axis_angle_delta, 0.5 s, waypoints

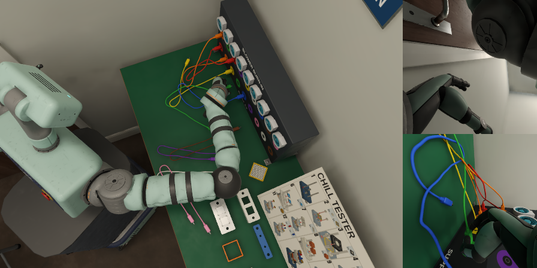R 663 -227 857, 56 -32 -77, 50 87 0, 3, tips 14 27 91, 15 48 93, 5 38 53. L 238 228 1001, 48 -50 72, -5 -83 -55, 81, tips 13 10 103, 18 -89 104, 3 -90 105. Base. Camera 187 -480 1875, 24 20 -95, 63 -78 0

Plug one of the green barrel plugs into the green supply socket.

right position: 1.2 -0.1 -0.4; rotation: 0.36 -0.14 0.92 1.0; gripper: 0.0; thumb: 0.4 2.2 -1.5; index: 0.6 -2.2 -1.7; middle: 0.0 0.0 0.0
left position: 0.0 0.0 0.0; thumb: 0.0 0.0 0.0; index: 0.0 0.0 0.0; middle: 0.0 0.0 0.0
base: 0.0 0.0 0.0
